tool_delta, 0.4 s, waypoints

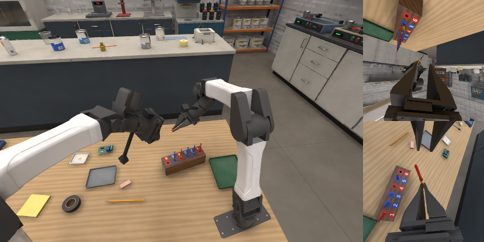R -29 480 497, -70 69 -19, -63 -48 61, 5. L -102 464 440, 50 65 57, -69 -10 71, 28. Camera 1503, 0 66 75, 100 0 0

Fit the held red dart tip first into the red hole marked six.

R501491555506515544495 L500500500
